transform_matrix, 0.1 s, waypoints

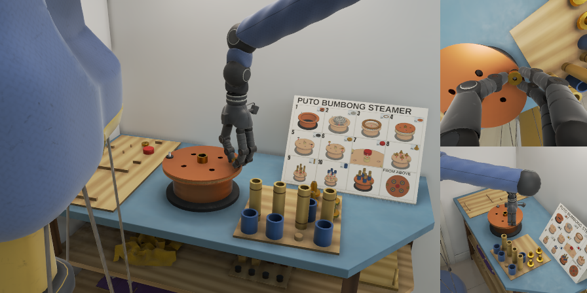R 566 -385 137, -1 -1 -100, -74 -67 1, 17, tips 0 -21 176, 15 19 178, -15 17 177. Base. Camera -616 -450 696, 91 9 -40, 10 -100 0
matrix: 0.674 -0.739 -0.005 0.566 -0.739 -0.674 -0.007 -0.385 0.001 0.009 -1.000 0.137; gripper: 0.017; thumb: 0.000 -0.021 0.176; index: 0.015 0.019 0.178; middle: -0.015 0.017 0.177
base: 0.000 0.000 0.000

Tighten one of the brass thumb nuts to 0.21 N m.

matrix: 0.316 -0.949 -0.003 0.567 -0.949 -0.316 -0.010 -0.387 0.008 0.006 -1.000 0.137; gripper: 0.003; thumb: 0.000 -0.008 0.172; index: 0.015 0.008 0.175; middle: -0.015 0.009 0.174
